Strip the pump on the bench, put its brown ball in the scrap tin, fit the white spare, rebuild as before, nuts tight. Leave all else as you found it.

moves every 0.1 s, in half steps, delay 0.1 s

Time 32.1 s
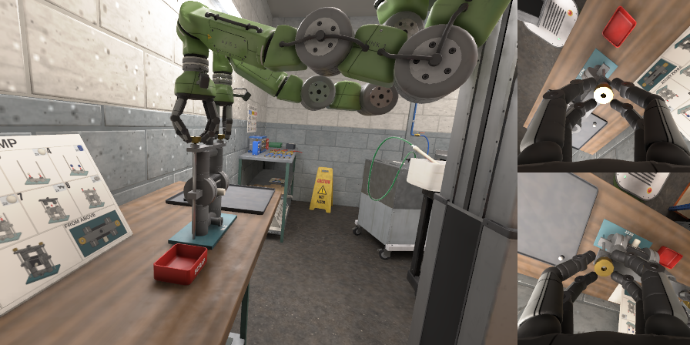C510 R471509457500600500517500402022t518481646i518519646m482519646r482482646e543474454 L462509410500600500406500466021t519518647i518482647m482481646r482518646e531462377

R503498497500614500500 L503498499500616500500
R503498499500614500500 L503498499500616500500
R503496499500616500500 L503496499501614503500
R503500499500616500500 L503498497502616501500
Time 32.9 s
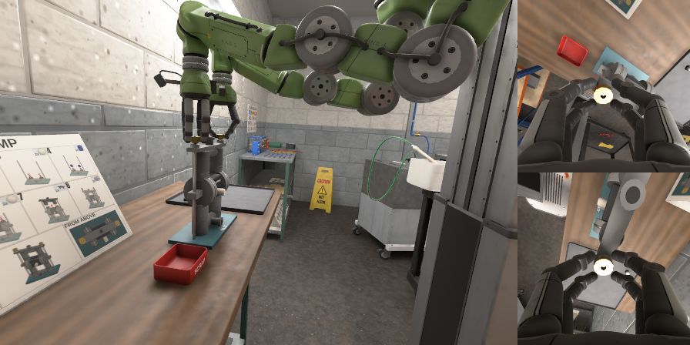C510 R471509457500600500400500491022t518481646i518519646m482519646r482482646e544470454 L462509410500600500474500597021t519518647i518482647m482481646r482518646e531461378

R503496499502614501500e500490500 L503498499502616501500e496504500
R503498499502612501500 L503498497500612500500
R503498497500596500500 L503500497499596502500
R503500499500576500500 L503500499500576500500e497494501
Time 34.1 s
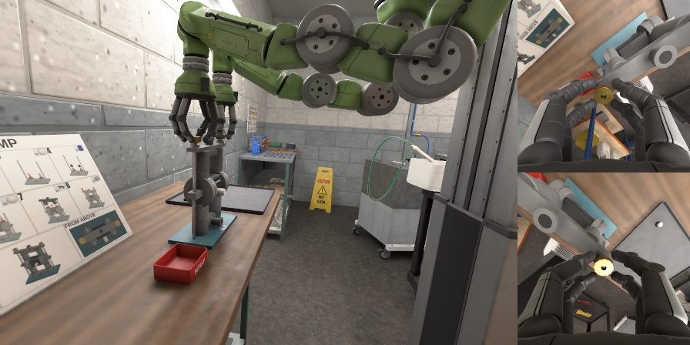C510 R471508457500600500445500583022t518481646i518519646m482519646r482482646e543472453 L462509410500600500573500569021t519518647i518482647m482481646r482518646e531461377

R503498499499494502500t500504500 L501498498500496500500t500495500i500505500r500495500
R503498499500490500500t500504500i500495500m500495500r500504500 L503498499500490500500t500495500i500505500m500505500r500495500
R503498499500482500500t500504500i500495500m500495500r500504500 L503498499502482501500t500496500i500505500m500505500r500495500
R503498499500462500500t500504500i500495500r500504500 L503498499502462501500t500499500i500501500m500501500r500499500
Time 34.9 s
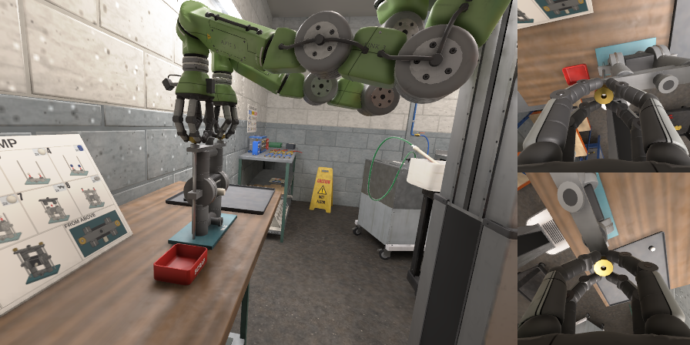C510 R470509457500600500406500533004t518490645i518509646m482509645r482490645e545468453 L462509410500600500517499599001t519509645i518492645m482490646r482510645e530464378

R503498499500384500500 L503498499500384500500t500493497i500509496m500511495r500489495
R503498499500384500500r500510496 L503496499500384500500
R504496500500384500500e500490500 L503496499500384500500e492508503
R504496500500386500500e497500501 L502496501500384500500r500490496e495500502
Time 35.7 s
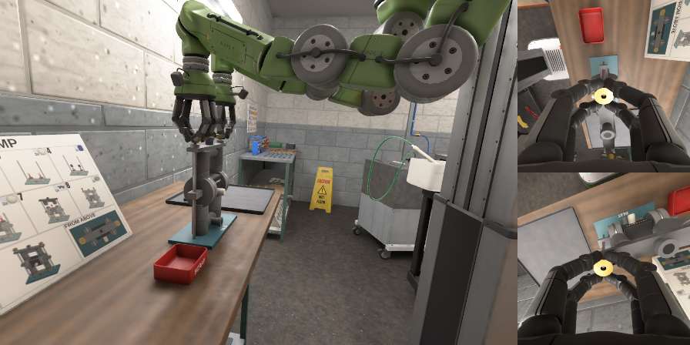C510 R471509457500600500466500406001t519491645i518509645m482508645r482491645e545466453 L462509410500600501402500517000t519507645i518493645m482490645r482509645e530468378

R502498501500384500500e497492501 L500496500500384500500e494498504
R504496502500384500500e496498500 L500498500500384500500e495490502
R502498501500384500500 L500498500500384500500
R502498501500384500500 L503496499500386500500
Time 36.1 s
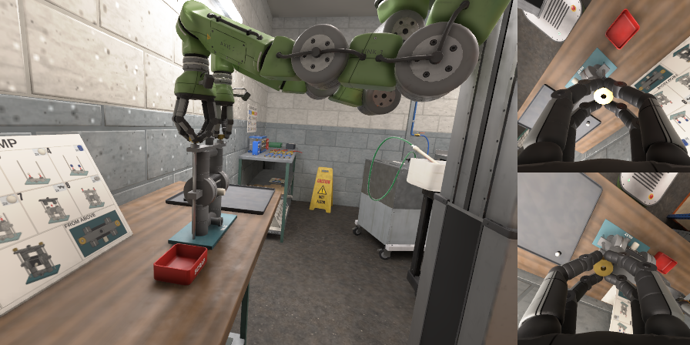C510 R471508457500600500546500411001t519491645i518508645m482508645r482491645e545465454 L462509410500600500421500439000t519507645i518493645m482490645r482508645e530468378

R502496501500384500500e500486500 L501496498500384500500
R502496501500384500500 L500498500500384500500
R503496499499384502500 L501496498500384500500
R502498501499384502500 L501496498500384500500
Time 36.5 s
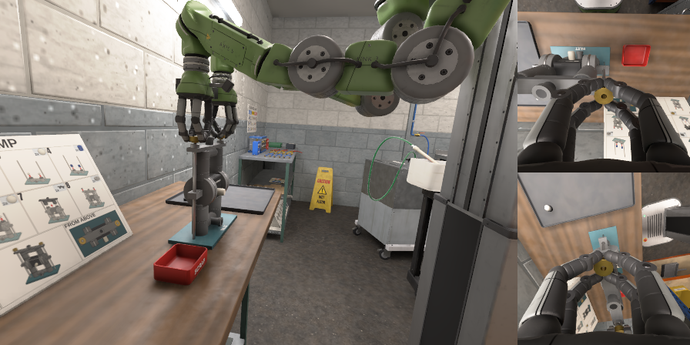C510 R471508457501600500597499475001t519491645i518509645m482508645r482491645e546463453 L462509410500600500492500400000t519507645i518493645m482491645r482509645e528472379

R502498501500384500500 L501498498500384500500
R503496499502384501500e491514500 L501496498500384500500e503472497
R503496499500384500500e491526500 L501496498500384500500
R503498499499384502500 L501498498502384501500
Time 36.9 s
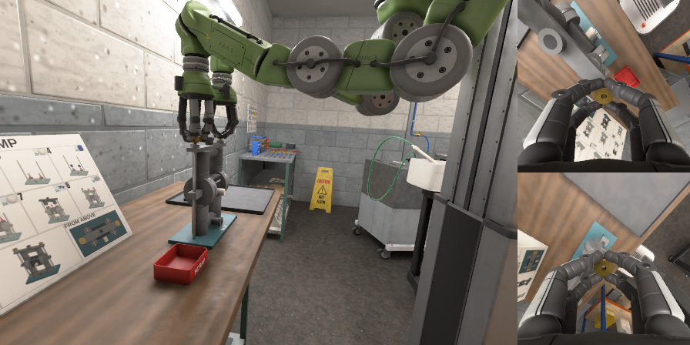C510 R471508457500600500584500555001t519491645i518509645m482508645r482491645e546461453 L462509410500600500569500427000t519507645i518493645m482491645r482509645e528472379

R502498501499384502500 L503496499502384501500
R503496499500384500500 L503496499500384500500
R503496499500386500500e491512500 L503498499500388500500e503476499
R503498499500402500500 L503498499500404500500
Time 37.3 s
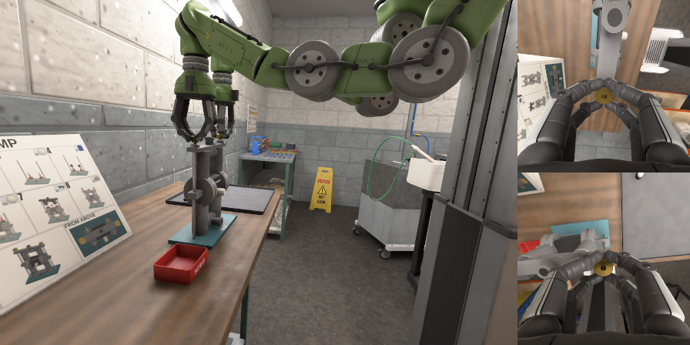C510 R471508457500600500516500599001t519491645i518508645m482508645r482491645e547460453 L462509410500600500600500502000t519507645i518493645m482491645r482509645e527474379

R503498499499424502500 L503496499502424501500
R503498499500456500500e496498500 L503498499502456501500
Rt500503499i500493497m500493497r500507497 L503498499500482500500t499496499i500507498m500508497r500492497
Rt500502500i500495498m500495498r500505498 Lt499497499i500505498m500506498r500494497
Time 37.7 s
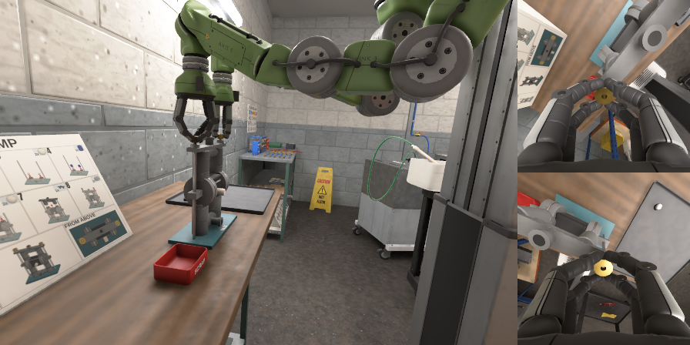C510 R471508457500600500470500595001t519491645i518508645m482508645r482491645e546462453 L462509410500600500589500545000t519507645i518493645m482491645r482509645e528472379

hold
Lm500507497r500492497
Lr500493497
hold
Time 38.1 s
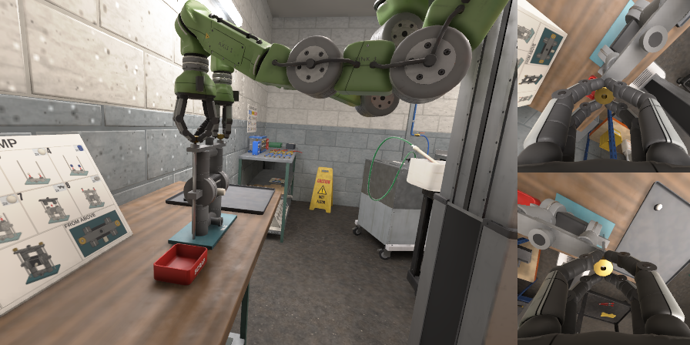C510 R471508457500600500471500596002t519491645i518509645m482508645r482490645e546462453 L462509410500600500589500546000t519507645i518493645m482491645r482510646e528472379

R503500499
hold
hold
Rm500495498 L503498499500502500500i500505498
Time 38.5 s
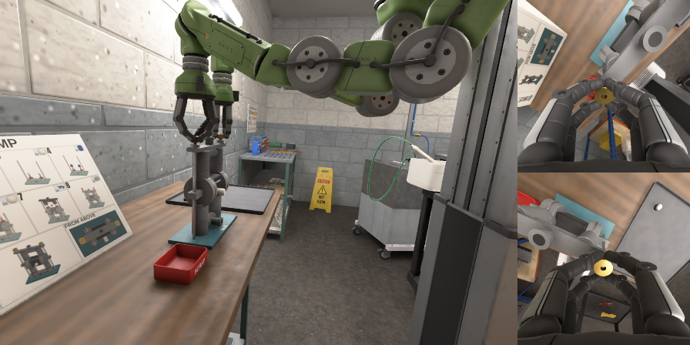C510 R471508457500600500471500596002t519491645i518509645m482508645r482490645e546462453 L462509410500600500589500546000t519507645i518493645m482491645r482510646e528472379

R503500499500502500500t499499500i500498499m500499499r500502499 L503498499500504500500t499500500i500501499m500503499r500497499
R503500499500508500500t499494500i500505500m500505500r500496500 L503498499500508500500t499507501i500494501m500496500r500504500
R503500499500518500500t499491501i500509501m500510501r500492501 L503498499500518500500t499511501i500489501m500491501r500508501
R503500499500542500500i500510502m500510502r500491502 L503498499500542500500t499511502i500489502m500491501r500508501
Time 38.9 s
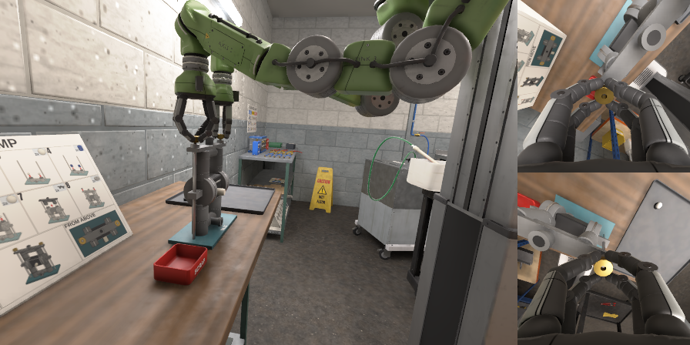C510 R471508457500600500474500597007t518487645i518511645m482510645r482489645e546462454 L462509410500600500591500542004t519510646i518490645m482489645r482512646e528472379

R503498499500570500500t500495501i500507501m500508502r500493501 L503498499502570501500t500507501i500492501r500508501
R503498499500594500500t500498501m500503501r500497501 L503498499502594501500t500502500i500497500r500503500
R503498499502608501500i500501500 L503498497500608500500e504476500
R503498497502612501500 L503498497499612502500r500499500
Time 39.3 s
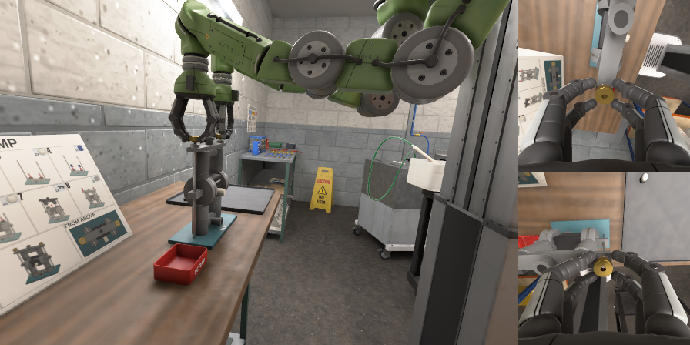C510 R470509457500600500528500596022t518481647i518519647m482519647r482481647e545465454 L462509410500600501599500489022t518519647i518481646m482481647r482519647e529470378

R503498497500614500500t500501500i500499500e494508499 L503498499499614502500e503490499
R503500499500616500500 L503500499500616500500
R502498501500614500500 L503498499500614500500m500501500
R503500499500614500500 L503498499500614500500
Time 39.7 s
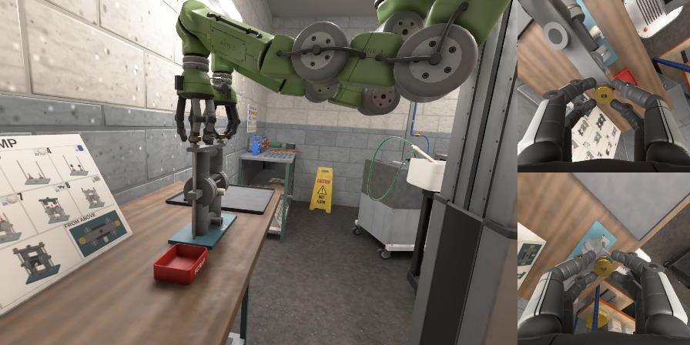C510 R471508457500600500589500545021t518482647i518518647m482519647r482481647e545468454 L462508410500600500559500419021t518519646i518481646m482481647r482519647e530467378

R503498499500614500500 L503498499500614500500
R503498499500616500500 L503498499500614500500
R503498499500616500500 L503498497500616500500
R503498499500614500500 L504498500500614500500e497492501
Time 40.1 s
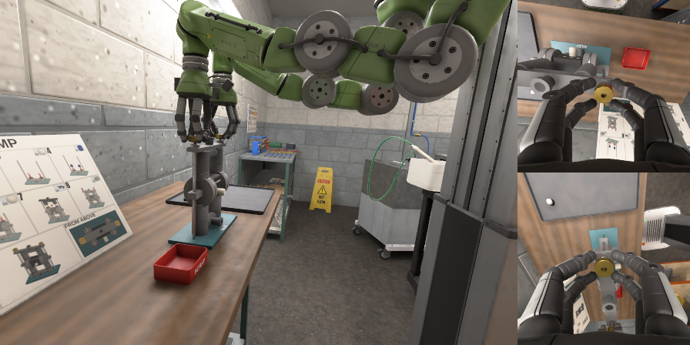C510 R471509457500600500593500464020t518482647i518518647m482519647r482481647e543472454 L462509410500600500481500402021t518519646i518481646m482482646r482518647e530463378

R503498499501614498500 L503498499500616500500
R503498499501614498500 L503500499500616500500e497498501
R503498499500614500500 L503496499499614502500e497502501
R503498499500616500500 L503498499499614502500e497506501
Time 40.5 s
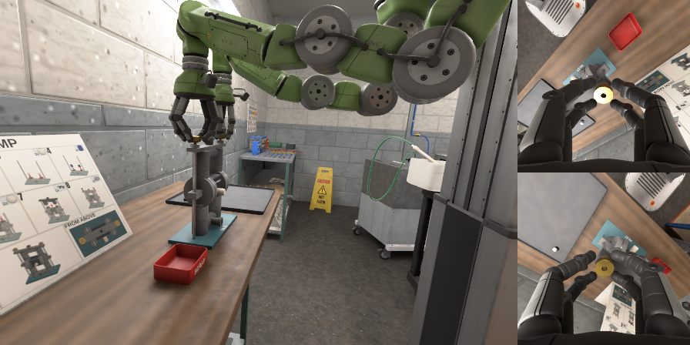C510 R470509457500600500538500407020t518482647i518518647m482519647r482481647e543474454 L462509410500600500415500448021t518519646i518481646m482482646r482518647e531461377

R503498499500616500500 L503498499500616500500
R503498499500616500500 L503498499500616500500
R503500497500614500500 L503498499502614501500
R503498497500614500500e506470501 L503498499502614501500e495512502
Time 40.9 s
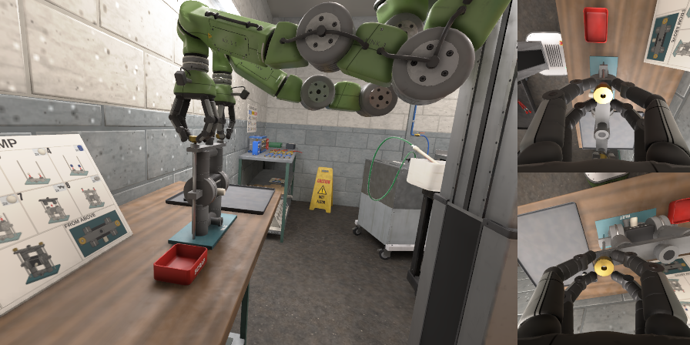C510 R470509457500600500457500410020t518482647i518518647m482519647r482481647e543474454 L462509410500600500404500527021t518519646i518481646m482482646r482518647e531460377

R503498499500614500500 L503498497500614500500e492522503
R503498499500616500500 L503500497499616502500
R504500500500618500500 L503502497500616500500
R502496501502616501500 L503496499500616500500
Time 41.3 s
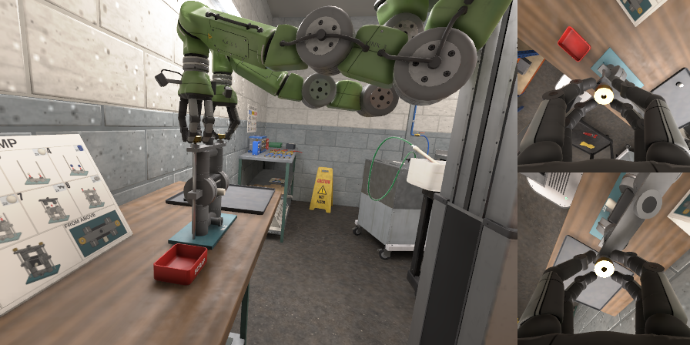C510 R471509457501600500404500471020t518482647i518518647m482519647r482481647e543472454 L462509410500600500455500589021t518519646i518481646m482482646r482518647e531461377

R503500499502614501500e504478500 L503498499500616500500e493512501
R503498497500616500500 L503498499502616501500
R503496497499612502500e500490500 L503500499502612501500e496512500
R503498499500598500500 L503500497500596500500
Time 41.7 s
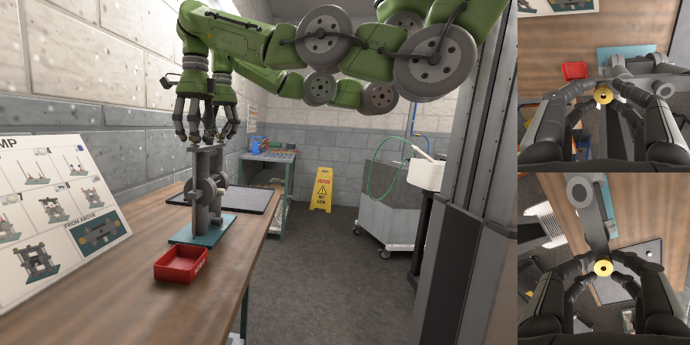C510 R471509457500600500419500559020t518482647i518518647m482519647r482481647e544471454 L462509410500600500544499590021t518519646i518481646m482482646r482518647e531461377

R503498499500576500500 L503498499500576500500
R502500501502544501500 L503498499500544500500
hold
hold
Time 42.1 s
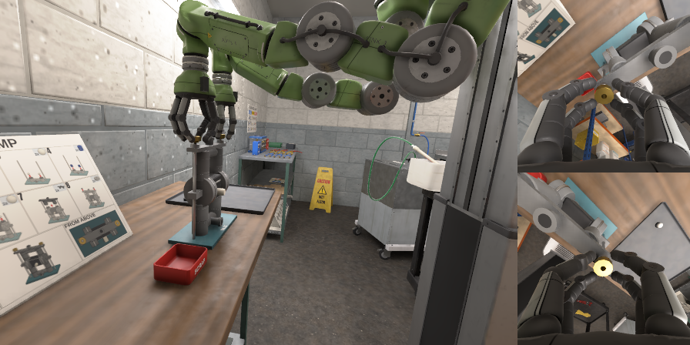C510 R471509457500600500445500584020t518482647i518518647m482519647r482481647e543472454 L462509410500600500573500569021t518519646i518481646m482482646r482518647e531460377

hold
R503496497499498502500t500504500i500497500m500497500r500504500 Lt500498500i500502500m500503500r500497500
Rt500506500i500495500m500495500r500506500 L503498499499498502500t500496500i500504500m500505500r500495500
R503498499500494500500t500506500i500495500m500495500r500506500 L503498499499494502500t500496500r500495500
